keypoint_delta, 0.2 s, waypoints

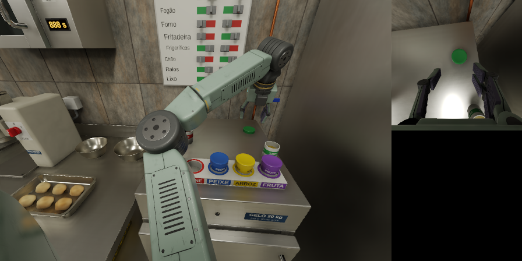R 230 240 535, 9 92 39, 98 0 -22, 68. Base. Camera 343, 0 50 87, 100 0 0

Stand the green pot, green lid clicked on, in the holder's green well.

R515521539502498504502498501 B500500500
